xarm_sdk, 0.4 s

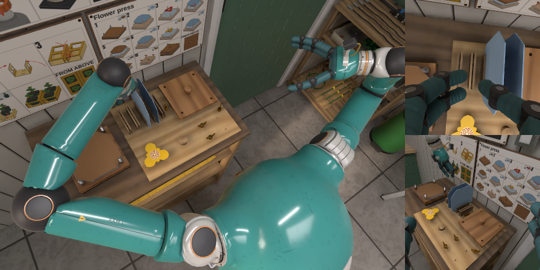R 317 -217 390, 66 67 -34, 74 -66 15, 126, tips 0 -75 146, 12 74 147, -12 74 147. L 564 203 216, 39 -8 -92, 3 -99 10, 12, tips 0 15 145, 12 -14 147, -12 -14 146. Base. Camera 83 292 892, 32 -31 -89, -54 -84 10
right.set_servo_cartesian([317.2, -217.4, 390.3, 155.6, -68.1, 71.3])
right.set_gripper_position(850)
right.move_thumb(0.0, -74.9, 145.6)
right.move_index(11.5, 73.6, 146.7)
right.move_middle(-11.5, 73.6, 146.7)
left.set_servo_cartesian([563.8, 203.5, 215.8, 173.9, -22.6, 4.0])
left.set_gripper_position(84)
left.move_thumb(0.0, 15.3, 145.2)
left.move_index(11.5, -14.2, 146.6)
left.move_middle(-11.5, -14.3, 146.4)
base.move(0.0, 0.0, 0.0)

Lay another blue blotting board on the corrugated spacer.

right.set_servo_cartesian([317.1, -217.5, 390.3, 155.6, -68.1, 71.4])
left.set_servo_cartesian([579.0, 147.3, 197.5, 178.7, -21.9, 0.4])
left.set_gripper_position(83)
left.move_middle(-11.5, -13.7, 146.4)
base.move(-0.2, 0.1, 0.0)
